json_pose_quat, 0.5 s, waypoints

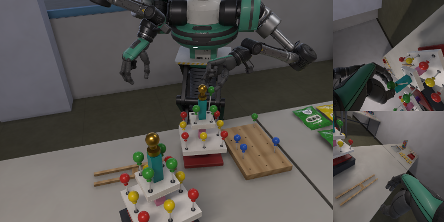R 507 -188 323, 6 6 -100, 70 -71 0, 45, tips 15 17 125, 23 77 125, 7 77 125, -10 41 66, -22 39 59. L 464 72 273, 90 -20 -38, 29 94 19, 18, tips 15 -29 124, 24 -63 125, 6 -61 126, -10 -43 56, -22 -42 51. Base. Camera 1322 111 754, -80 -20 -56, -21 98 -6
{"right": {"position": [0.507, -0.188, 0.323], "rotation": [0.016, -0.925, -0.378, -0.041], "gripper": 0.045, "thumb": [0.015, 0.017, 0.125], "index": [0.023, 0.077, 0.125], "middle": [0.007, 0.077, 0.125], "ring": [-0.010, 0.041, 0.066], "little": [-0.022, 0.039, 0.059]}, "left": {"position": [0.464, 0.072, 0.273], "rotation": [0.555, 0.179, 0.812, -0.002], "gripper": 0.018, "thumb": [0.015, -0.029, 0.124], "index": [0.024, -0.063, 0.125], "middle": [0.006, -0.061, 0.126], "ring": [-0.010, -0.043, 0.056], "little": [-0.022, -0.042, 0.051]}, "base": [0.000, 0.000, 0.000]}

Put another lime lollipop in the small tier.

{"right": {"thumb": [0.015, 0.017, 0.124], "index": [0.024, 0.076, 0.126], "ring": [-0.010, 0.041, 0.065], "little": [-0.021, 0.039, 0.059]}, "left": {"position": [0.466, 0.073, 0.274], "rotation": [0.467, 0.181, 0.865, -0.027], "gripper": 0.003, "thumb": [0.015, -0.039, 0.122], "index": [0.023, -0.058, 0.124], "middle": [0.006, -0.056, 0.124], "little": [-0.021, -0.041, 0.052]}}
